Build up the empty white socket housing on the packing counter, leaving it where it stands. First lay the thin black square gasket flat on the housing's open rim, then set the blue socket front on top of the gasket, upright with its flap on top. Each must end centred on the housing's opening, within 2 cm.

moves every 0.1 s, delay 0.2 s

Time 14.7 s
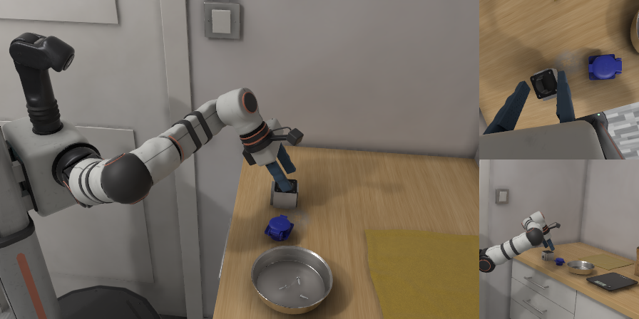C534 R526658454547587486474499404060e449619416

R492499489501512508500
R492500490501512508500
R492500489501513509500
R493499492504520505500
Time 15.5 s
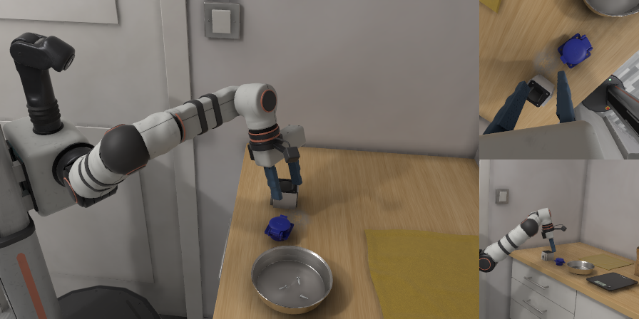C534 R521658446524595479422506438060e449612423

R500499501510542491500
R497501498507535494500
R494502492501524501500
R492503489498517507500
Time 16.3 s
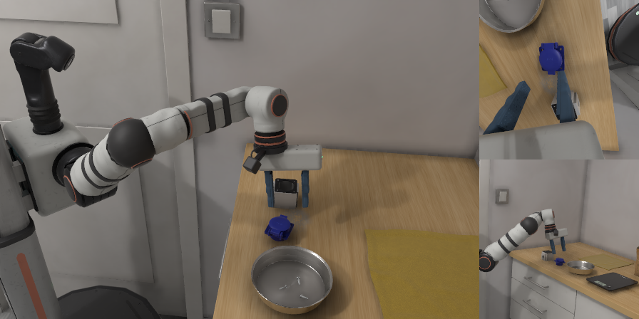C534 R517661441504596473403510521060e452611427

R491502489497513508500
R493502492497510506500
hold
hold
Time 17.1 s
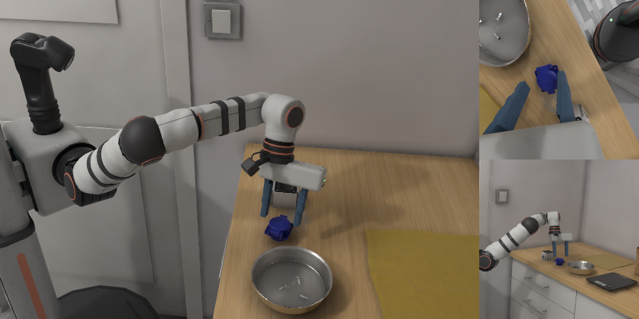C534 R514663436487594469408500539060e456613430

R499510500
R499508501
R499505501
R499502501
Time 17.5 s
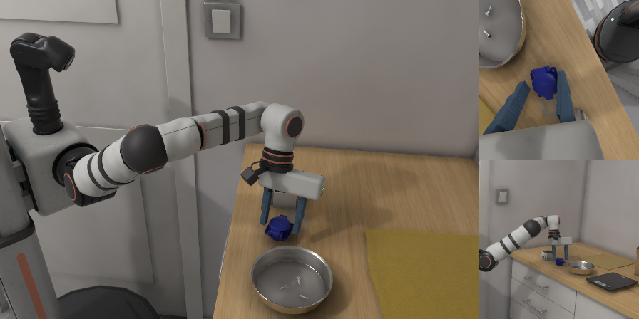C534 R514668436487594469408500539060e457615427

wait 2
R499499500500500500483
hold
R499500501
hold
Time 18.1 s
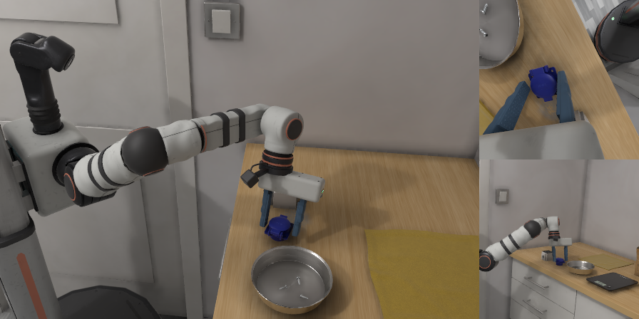C534 R514669436487594469408500539059e457616427

hold
hold
R500499501
R500493502501498499490
R501487504503496498500
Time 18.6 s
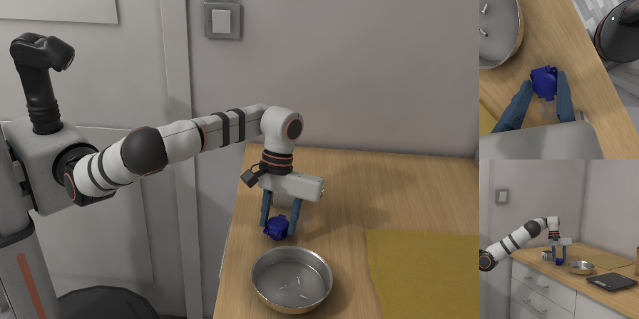C534 R514669436487594469408500539050e457615427

R503484507505493497500
R505484510506490495500
R507485511507489494500
R506486511508489494500
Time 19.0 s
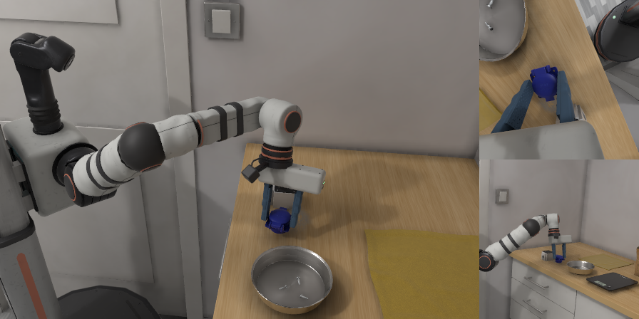C534 R515664438493596474405501531050e454612428

R506487511508489495500
R506487512508488495500
R506487512508488494500
R505488511507487495500
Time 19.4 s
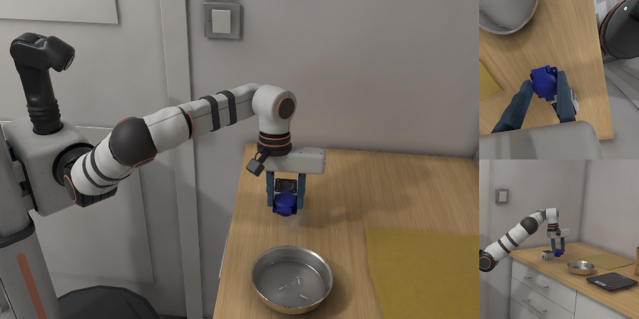C534 R518658443505599485401507514050e451610428

R502493507502475499500
R501497502497461501500
R500499501495455502500
R499500500495455503500
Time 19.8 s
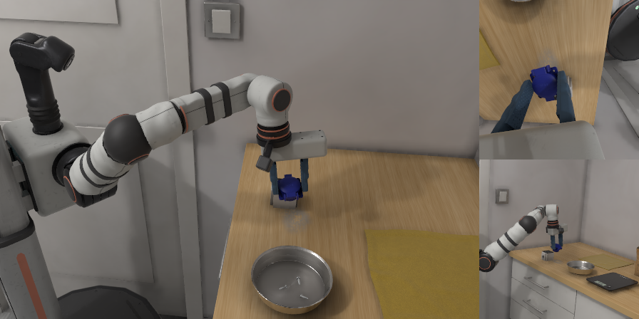C534 R520654446512599493402511481050e450609427

R499500500495455503500
R500500501495457502500
R503500506499469497500
R506501511503481493500
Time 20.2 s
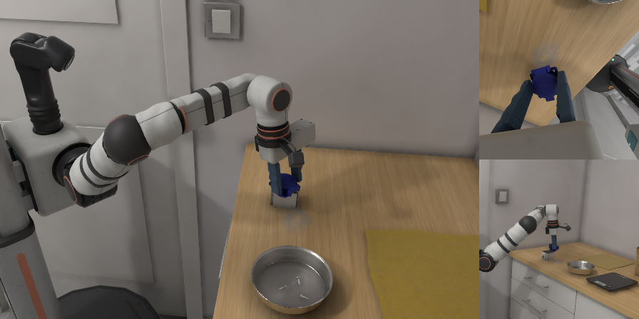C534 R521654446513599494437503422050e450610427

R507501513506486491500
R507501513506486490500
R507502513506486491500
R506503514506487491500
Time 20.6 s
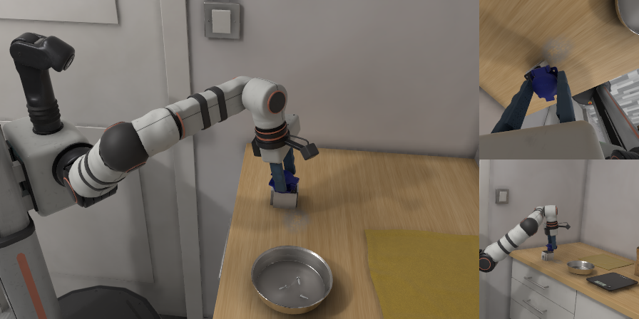C534 R523654451524597503465512407050e448614420

R506505513505489492500
R505506510504491493500
R502504506503495496500
hold
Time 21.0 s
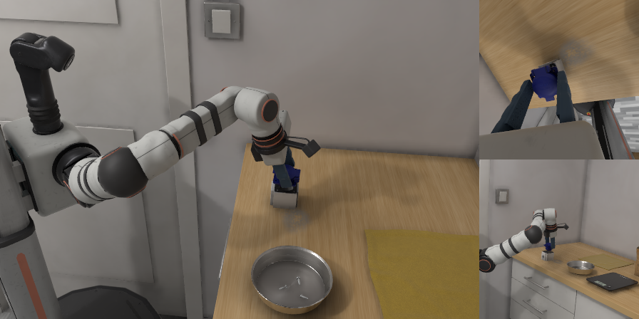C534 R526656456534592516485522404050e450623413

hold
hold
R494491502
R490483503
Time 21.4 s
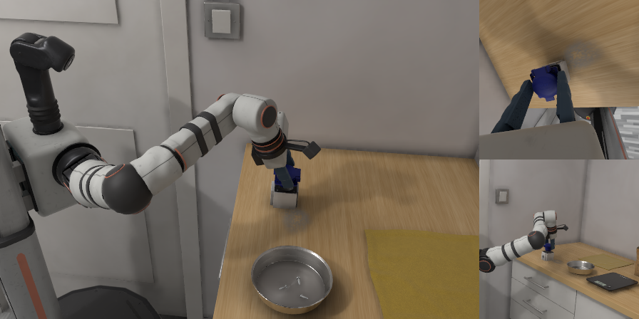C534 R527657457536591519489525404050e450625412

R489482504
R491486504
R496493502500500501500
hold
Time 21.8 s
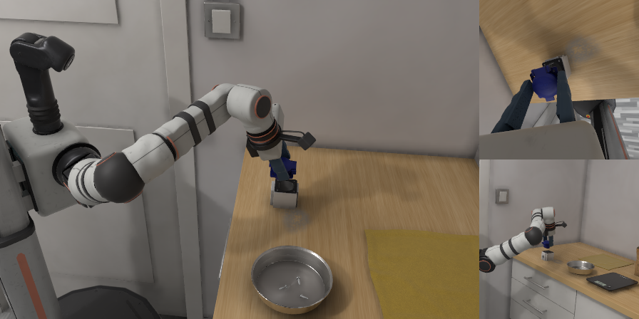C534 R523651458536591519489524404050e446618414

hold
hold
R504507500
R509515499
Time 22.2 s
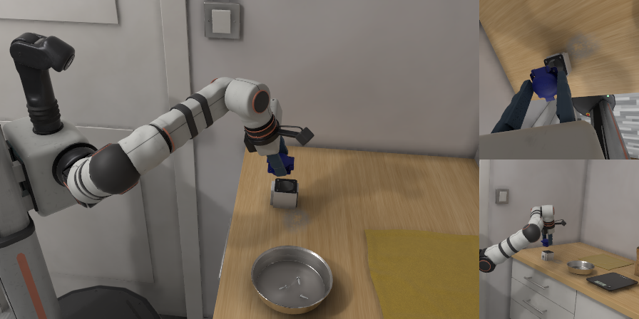C534 R523650458535592519488524404050e446617415

R510516498
R508513499
R503510500499500499500
R500507501
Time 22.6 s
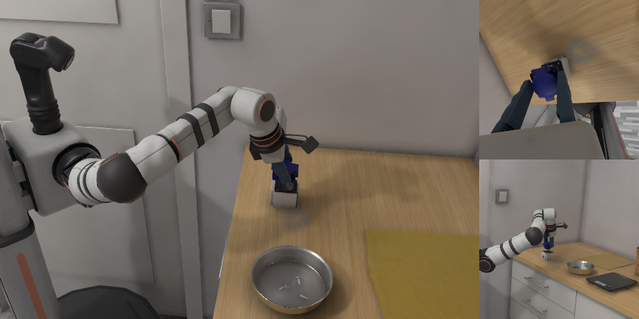C534 R527656457535592519488525404050e450623413

R500505501
R499504501
R499501499
R499499498499500500500
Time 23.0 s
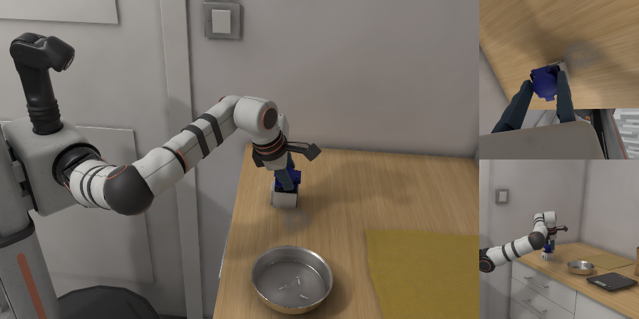C534 R527659457536592518488524404050e452627411

R499499499493500501500
R499499502487500502500
R499498505485500501500
R500498505486500501500
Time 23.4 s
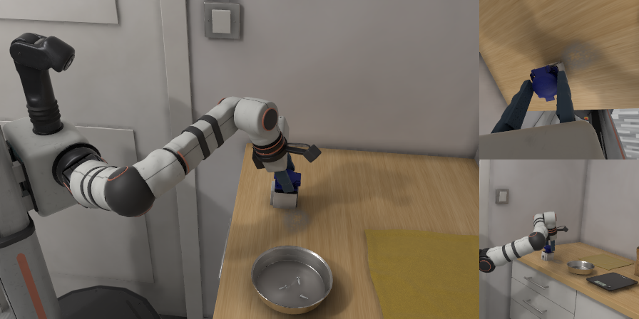C534 R527660456534593511488516402050e450618417

R500501504492500501500
R500503504
R499505502
R499505501
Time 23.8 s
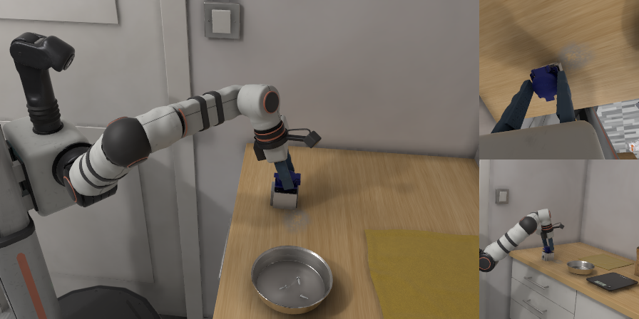C534 R527660458533594496488500401050e450610426

R499504501
R499503501
R499502501499500500500
hold
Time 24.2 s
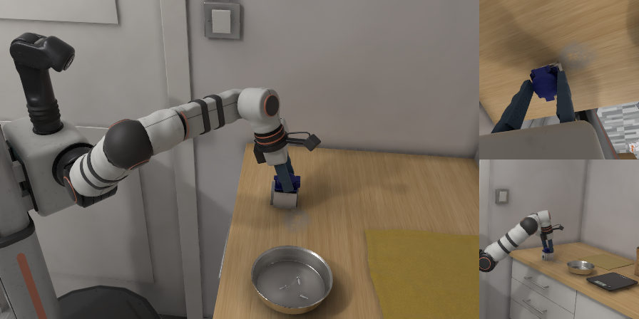C534 R527662458533594496488501401050e450611425

hold
R499501500
R499499499
hold
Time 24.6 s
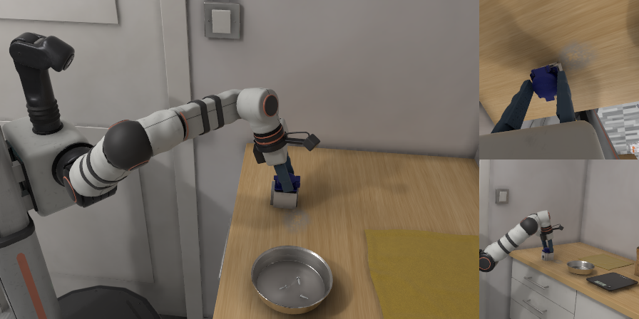C534 R527662458533594496488500401050e450611425

R499498500
R499499500
R499501500
R499502501
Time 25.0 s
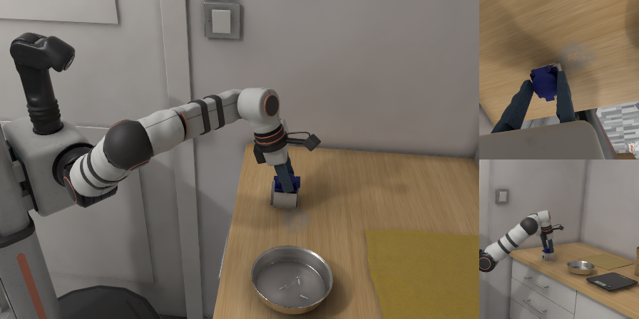C534 R527661458533594496488500401050e450611425

R499501501
hold
R499500501
hold
